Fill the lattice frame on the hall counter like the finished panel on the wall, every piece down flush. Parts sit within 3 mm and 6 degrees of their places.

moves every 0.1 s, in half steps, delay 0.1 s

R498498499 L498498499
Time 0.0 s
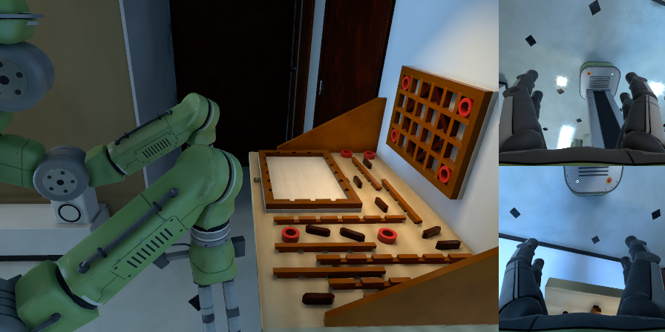C525 R493609347500600500470500595126t518426647i518574647m482574647r482426647e435574305 L478609423500600500530500405126t518574647i518426647m482426647r482574647e409572398

R498494499 L498494499
R498482499e500484500 L498482499e500484500
R498466499e500468500 L496466499e500468500
R497452497e500456500 L499452497e500456500
R497450497e500452500 L499450497e500452500
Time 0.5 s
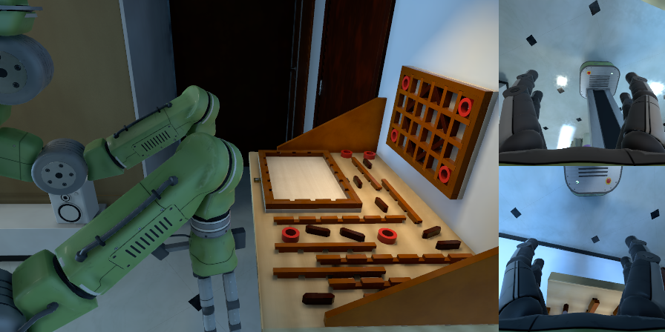C525 R493604347500600500470500595126t518426647i518574647m482574647r482426647e435570305 L477604423500600500530500405126t518574647i518426647m482426647r482574647e409568398

R498452499e500454500 L498452499e500452500
R500454500e502454501 L498454499e500454500
R500454500e500454500 L498454499e500456500
R498456499e500458500 L498456499e500458500
R496468499e498468499 L498468499e498466499
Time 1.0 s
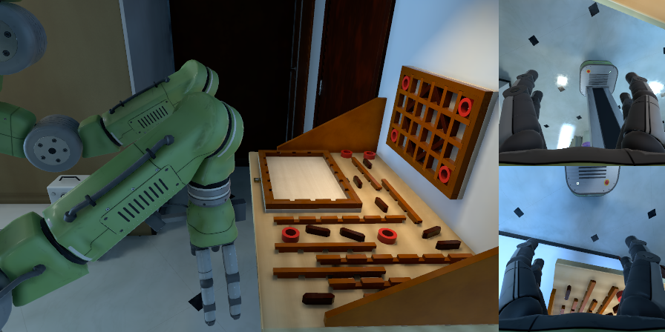C525 R493592347500600500470500595126t518426647i518574647m482574647r482426647e435557305 L478592423500600500530500405126t518574647i518426647m482426647r482574647e409555398

R496482499e499480497 L498482499e499480497
R498494499
hold
hold
hold
L511504493500510500500t500499500i500501500m500501500r500499500
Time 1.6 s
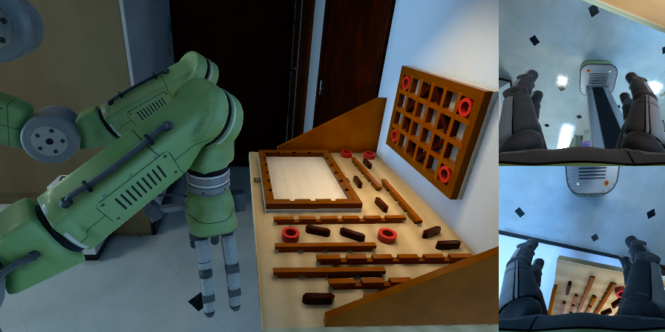C525 R493588347500600500470500595126t518426647i518574647m482574647r482426647e435553305 L478588423500600500530500405126t518574647i518426647m482426647r482574647e409550398

L526510486500518500500t500493500i500507500m500507500r500493500
L533510484500522500500t500488500i500512500m500512500r500488500
L534510488501520498500t500489500i500511500m500511500r500489500
L532514507501512498500t500491500i500511500m500511500r500489500
L529516527t500494500i500511500m500511500r500489500
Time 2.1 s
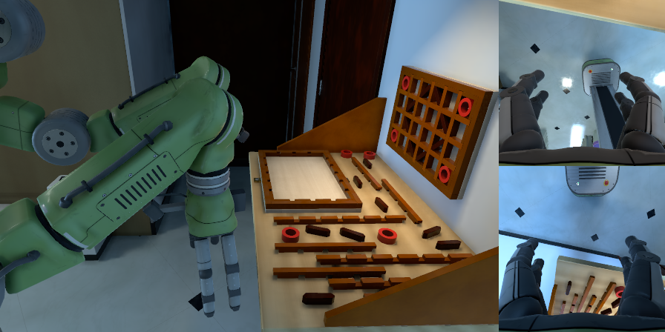C525 R493587347500600500470500595126t518426647i518574647m482574647r482426647e435553305 L483590420499600500517500401113t518565647i518435647m482435647r482565647e415552399

L518512546500498500500t500495500i500511500m500511500r500489500e524494517
L504504561501494498500t500495500i500511500m500511500r500489500
L496500566501494498500t500494500i500511500m500511500r500489500
L487500568501494498500t500492500i500511500m500511500r500489500
L477498566501494498500t500492500i500512500m500512500r500488500
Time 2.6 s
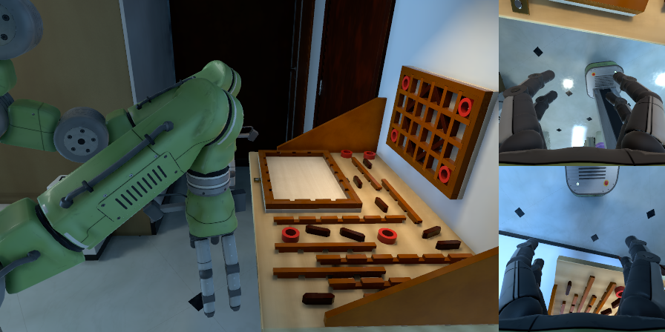C525 R493588347500600500470500595126t518426647i518574647m482574647r482426647e435552305 L489593433500600500517500401085t518554647i518453647m482453647r482547647e421552404

L465498566500494500500t500491500i500512500m500512500r500488500
L448498565t500491500i500512500m500512500r500488500
L438498563502498501500t500491500i500512500m500512500r500488500
L429498564t500490500i500511500m500511500r500489500
L427498564t500488500i500506500m500506500r500494500
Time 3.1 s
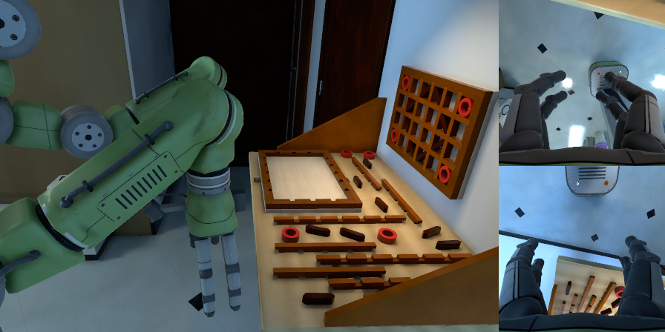C525 R493587347500600500470500595126t518426647i518574647m482574647r482426647e435552305 L478593451500600499521499402054t518540647i518470647m482470647r482530647e418552408

L427498564t500488500i500504500m500504500r500496500
L428498562t500496499i500506498m500506498r500494498
L427498558t500486496i500522492m500522492r500478492
L429498552t500496500i500499500m500499500r500501500
L429500547t500489497i500511496m500511496r500489496
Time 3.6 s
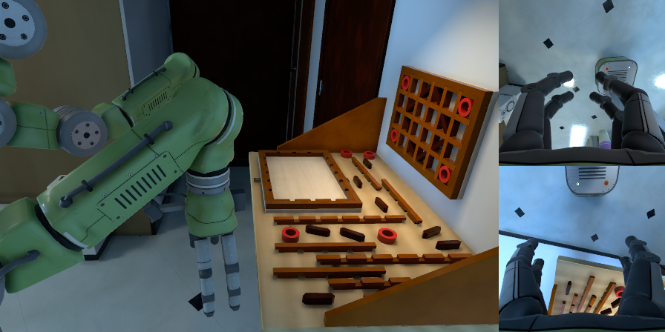C525 R493587347500600500470500595126t518426647i518574647m482574647r482426647e435552305 L459593469500600499521499402027t518526646i518483645m482483645r482517645e413553411

L428498543t500502502i500489504m500489504r500511504
L428498539
L428498537i500490503m500490503r500510503
L428498530e484496505
L430498525502498501500t500501500e483494500
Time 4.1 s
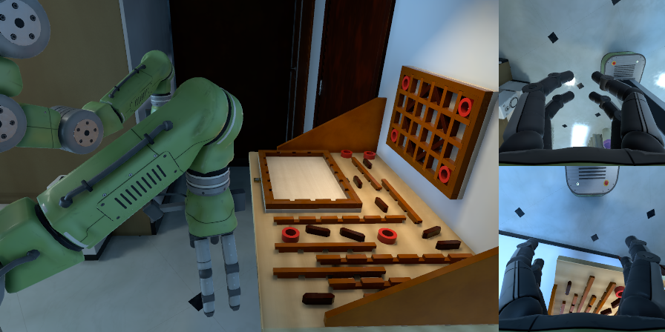C525 R493587347500600500470500595126t518426647i518574647m482574647r482426647e435552305 L439593481500600500521500402027t518522647i518479647m482479647r482521647e409554414

L430498518502496501500e483498500
L430500514500496500500
L431498504
L437498491
L447498471502502501500
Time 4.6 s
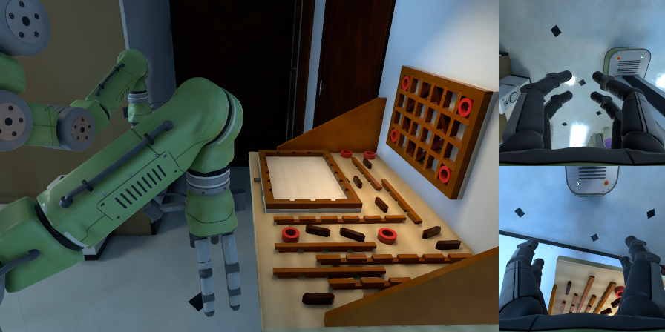C525 R493587347500600500470500595126t518426647i518574647m482574647r482426647e435552305 L420593486501600500523499403030t518523647i518477647m482477647r482523647e404553414

L457498452502508501500
L465498437499516502500
L470498435499518502500
L481498457500512500500
hold
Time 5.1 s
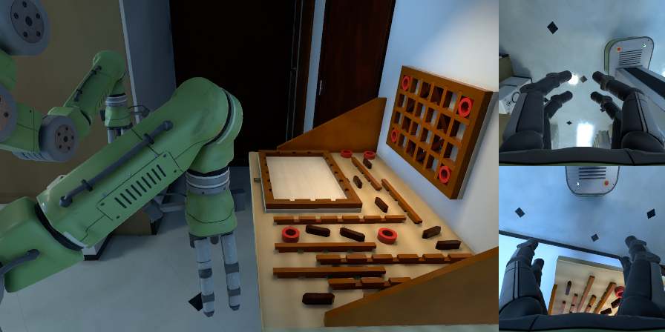C525 R493587347500600500470500595126t518426647i518574647m482574647r482426647e435552305 L409593474500600501514501401030t518523647i518477647m482477647r482523647e401555401

hold
hold
L500500500
hold
B502503500
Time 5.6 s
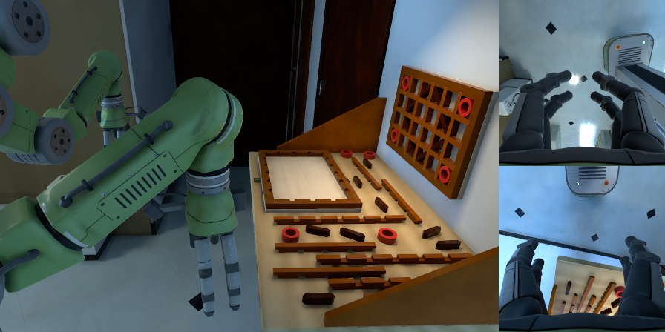C525 R493587348500600500470500595126t518426647i518574647m482574647r482426647e435552305 L408593472500600500512500401030t518523647i518477647m482477647r482523647e400555399

B506509500
B511517500
B516524500
B520530500
B524535500
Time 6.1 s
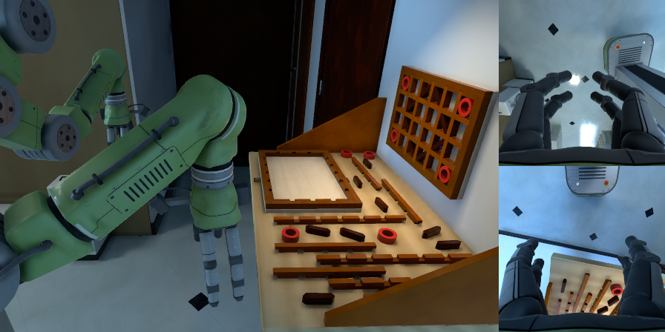C525 R494587351501600500470500595126t518426647i518574647m482574647r482426647e437552312 L410592476501600501512501401030t518523647i518477647m482477647r482523647e403555407

B527540501
B530545501
B533549500
B535553500
B537556500
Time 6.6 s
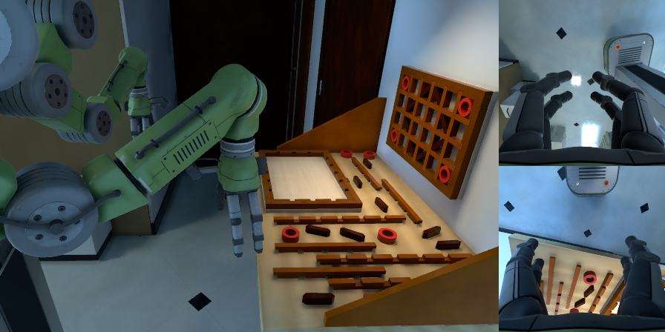C525 R502587381500600500470500595126t518426647i518574647m482574647r482426647e445552338 L418593505500600500512500401030t518523647i518477647m482477647r482523647e410555433

B538558501
B539558501
B539558500
B539558500
B538557500
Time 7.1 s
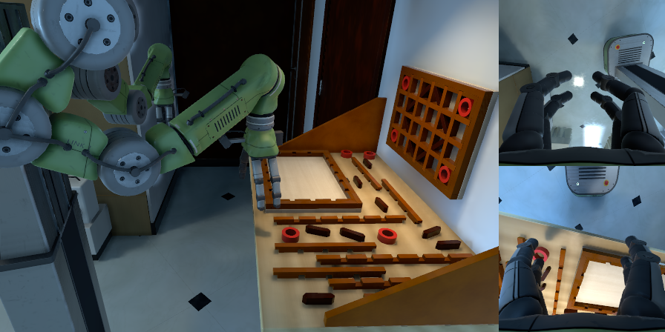C525 R513587418500600500470501595126t518426647i518574647m482574647r482426647e455552375 L428593542500600500512500401030t518523647i518477647m482477647r482523647e421555469

B536554501
B534551501
B532549500
B529544500
B526540500
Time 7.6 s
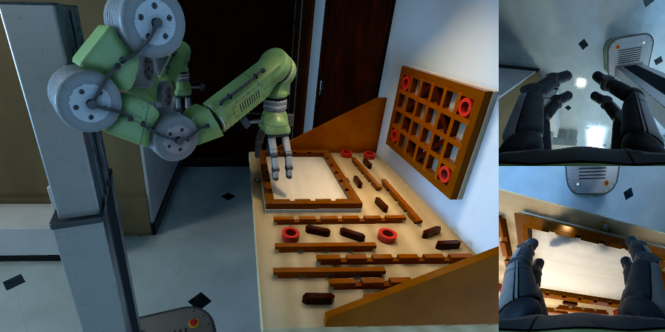C525 R523587452500600500470501595126t518426647i518574647m482574647r482426647e465552408 L438593576500600500512500401030t518523647i518477647m482477647r482523647e430555503

B523534501
B519528500
L498496493 B514521500
B510515500
B506508500
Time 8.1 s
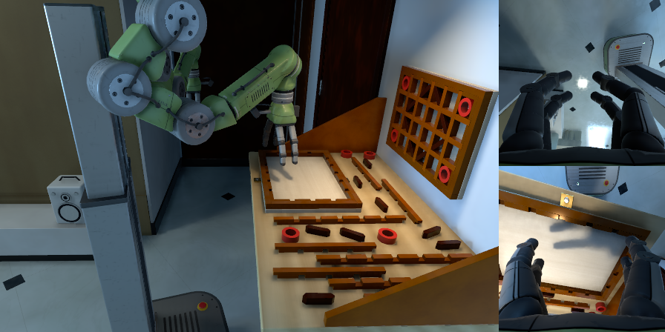C525 R529588472500600499470501595126t518426647i518574647m482574647r482426647e470552428 L444593597500600500512500401030t518523647i518477647m482477647r482523647e436554523

hold
hold
E499500
E484500
E455500
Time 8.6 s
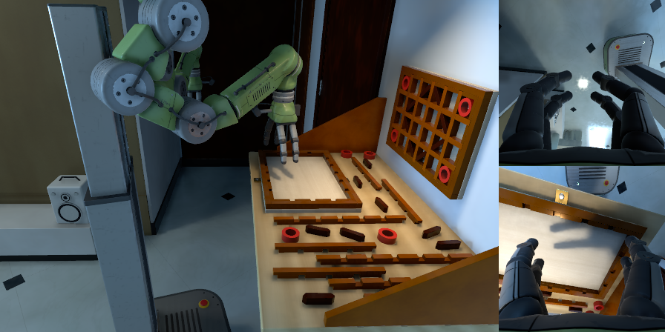C525 R529587474500600500470500595126t518426647i518574647m482574647r482426647e471552431 L444593598500600500512500401030t518523647i518477647m482477647r482523647e437554525

E421500
E397500
E389500
E402500
E432500
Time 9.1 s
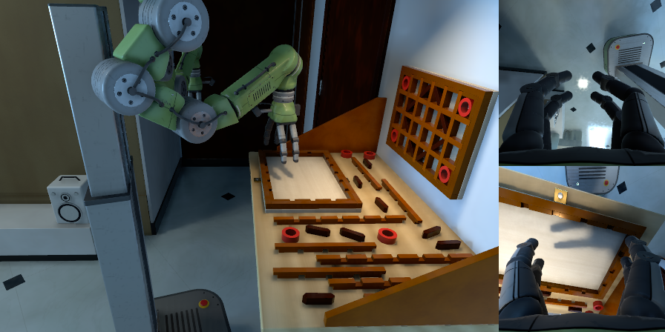C525 R529587474500600500470500595126t518426647i518574647m482574647r482426647e471552431 L444593599500600500512500401030t518523647i518477647m482477647r482523647e437555525

hold
hold
hold
hold
hold
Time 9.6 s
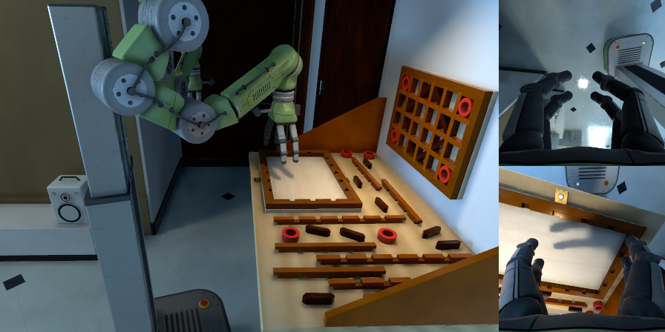C525 R529587474500600500470500595126t518426647i518574647m482574647r482426647e471552431 L444593598500600500512500401030t518523647i518477647m482477647r482523647e437555525

hold
R523500480500502500500t500501500i500499500m500499500r500501500
R549500462t500507500i500494500m500494500r500506500
R570500447500504500500t500512500i500488500m500488500r500512500
R579502438500506500500t500511500i500489500m500489500r500511500
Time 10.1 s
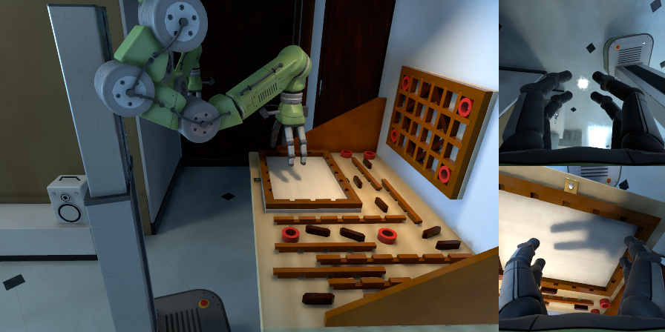C525 R536588469500600500471500596123t518431647i518570647m482570647r482430647e474552432 L444593598501600500512500401030t518523647i518477647m482477647r482523647e437555525

R583504430499506498500t500509499i500489499m500489499r500511499
R582504427499504498500t500506500i500489500m500489500r500511500
R579502423499506498500t500505500i500489500m500489500r500511500
R575504423499506498500t500505500i500488500m500488500r500512500
R571506419499506498500t500507500i500489500m500489500r500511500
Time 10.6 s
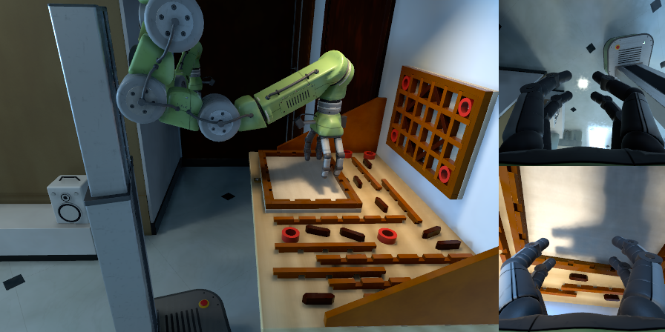C525 R559589450499600500476500597092t518444647i518552647m482552647r482448647e487551433 L444593598500600500512500401030t518523647i518477647m482477647r482523647e437555525

R568506416499506498500t500508500i500489500m500489500r500511500e549488483
R563504412499506498500t500508500i500488500m500488500r500512500e550484478
R558504409499508498500t500509500i500488500m500488500r500512500e549490475
R550506405499508498500t500509500i500488500m500488500r500512500e545494469
R545506400499508496500t500509500i500488500m500488500r500512500e540492467
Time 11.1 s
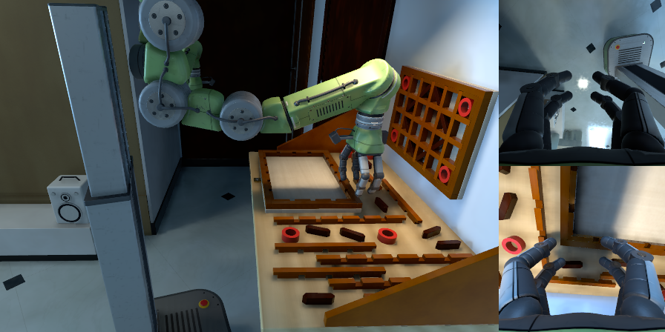C525 R576591426499600500482500598063t518456647i518535647m482535647r482465647e501548428 L444593598500600500512500401030t518523647i518477647m482477647r482523647e437554525

R535506397499508496500t500511500i500488500m500488500r500512500
R526504396499508498500t500512500i500488500m500488500r500512500
R516504395499508498500t500512500i500494500m500494500r500506500
R506502391499508498500t500512500i500495500m500495500r500505500
R494502391498508499500t500503499i500494498m500494498r500506498
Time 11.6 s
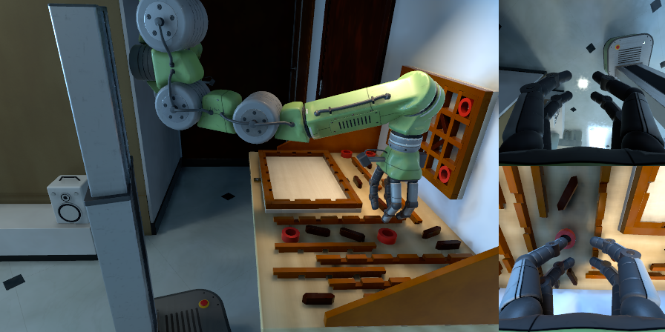C525 R584593398500600501490499599031t518473647i518520647m482520647r482480647e511546417 L444593598500600500512500401030t518523647i518477647m482477647r482523647e437554525

R485502396498508499500t500514495i500478491m500478491r500522491
R477506413500506500500t500504500i500499500m500499500r500501500
R477508434500506500500i500505502m500505502r500495502
R486506462t500498501i500506502m500505502r500495502
R495504489t500500501i500506502m500506502r500494502
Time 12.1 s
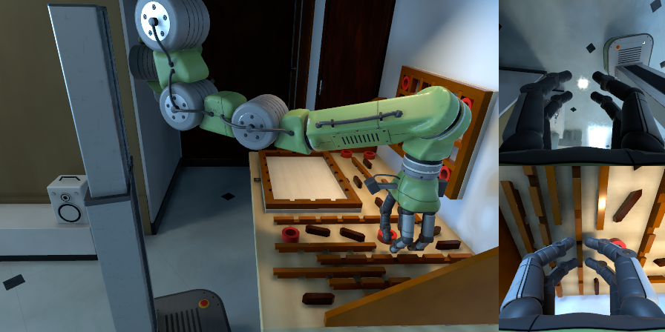C525 R581594375500600501496499600017t518481646i518514646m482514646r482486646e512545406 L444593598500600500512500401030t518523647i518477647m482477647r482523647e437555525

Ri500503501m500503501r500497501
hold
hold
hold
hold
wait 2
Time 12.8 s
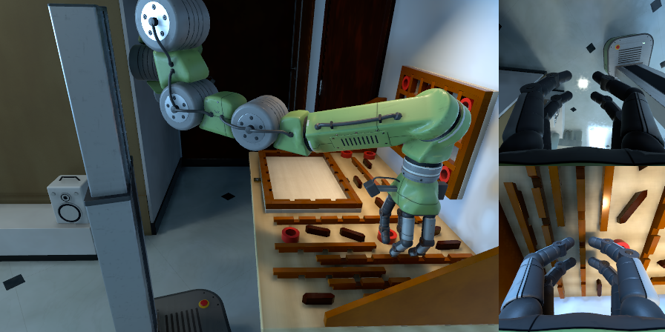C525 R580595374500600501496499600020t518482647i518518647m482518647r482482647e512545406 L444593598500600500512500401030t518523647i518477647m482477647r482523647e437555525

R496498501
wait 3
R496514501
R496530501
R496538501498500499500
R498534501
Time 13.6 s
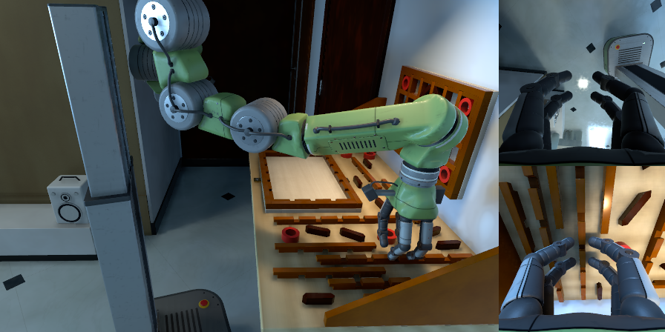C525 R580598374500600501496499600020t518482647i518518647m482518647r482482647e511547406 L444593598500600500512500401030t518523647i518477647m482477647r482523647e437555525

R499520502
hold
hold
R496498499
Rt500503500i500497500m500497500r500503500
